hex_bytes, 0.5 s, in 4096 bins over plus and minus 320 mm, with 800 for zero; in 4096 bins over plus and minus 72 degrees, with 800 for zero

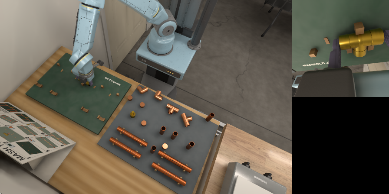R -238 843 530, 0 100 0, -88 0 47, 72. Base. Camera 883, 6 88 47, 100 -7 0

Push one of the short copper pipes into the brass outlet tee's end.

7DA7506D97F57BC717000800800800
